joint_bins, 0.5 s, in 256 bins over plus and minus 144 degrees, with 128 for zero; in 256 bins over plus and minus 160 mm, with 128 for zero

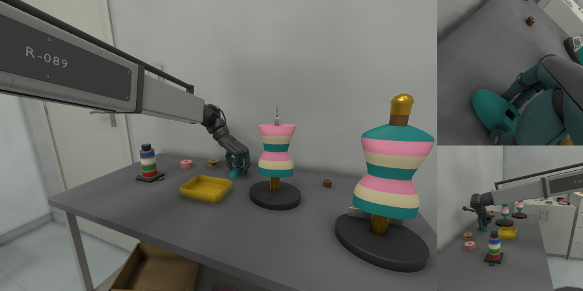R joints 1 75 233 -37 -81 102, 742 -127 817, 0 0 -100, -10 -99 0, 34, tips 15 20 122, 24 70 122, 6 67 123, -8 29 70, -16 30 61. Torso joints 699. Base. Camera 87 -364 1094, 87 42 -25, 42 -90 -4

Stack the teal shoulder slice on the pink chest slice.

128 128 127 128 128 128 53 128 128 128 128 128 128 128 128 128 128 128 125 127 129 126 128 128 128 128
